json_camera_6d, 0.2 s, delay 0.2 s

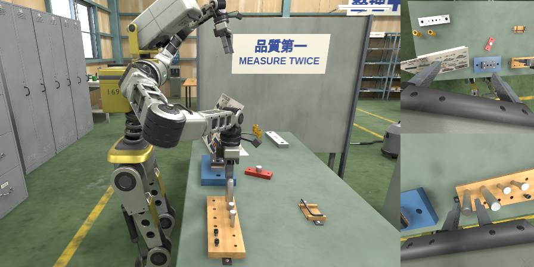R 96 148 858, 0 96 30, -1 30 -96, 32. L 136 -386 1194, 28 94 21, -28 28 -92, 110. Base. Camera 509, 0 -95 -30
{"right": {"position": [0.096, 0.148, 0.858], "rotation": [1.000, 0.006, -0.009, -0.010, 0.295, -0.955], "gripper": 0.032}, "left": {"position": [0.136, -0.386, 1.194], "rotation": [0.920, -0.199, -0.338, -0.276, 0.284, -0.918], "gripper": 0.110}, "base": [0.000, 0.000, 0.000]}

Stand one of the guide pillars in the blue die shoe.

{"right": {"position": [0.097, 0.142, 0.856], "rotation": [1.000, 0.006, -0.009, -0.010, 0.295, -0.955], "gripper": 0.000}, "left": {"position": [0.136, -0.386, 1.193], "rotation": [0.920, -0.198, -0.338, -0.275, 0.284, -0.918], "gripper": 0.110}, "base": [0.000, 0.000, 0.000]}
